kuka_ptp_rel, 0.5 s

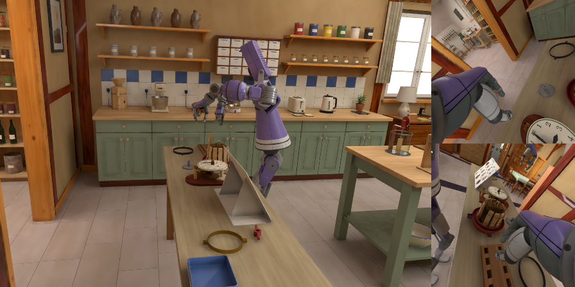R joints 68 76 -67 126 108 -56 -37, 308 -167 234, -9 10 -99, 20 98 8, 10, tips 15 29 124, 15 64 125, 6 44 74, -10 41 66. L joints 47 107 -30 115 105 -54 1, 374 400 373, 0 0 -100, -96 26 0, 21, tips 15 -22 124, 15 -72 125, 6 -43 74, -10 -40 66. Torso joints 526. Base. Camera 51 2291 779, 11 -95 -27, -99 -13 5

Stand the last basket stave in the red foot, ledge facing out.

R: PTP_REL {A1 -4.13, A2 6.22, A3 -1.96, A4 1.96, A5 -18.36, A6 13.67, A7 15.09}
R: GRIP(9.5)
L: GRIP(21.5)
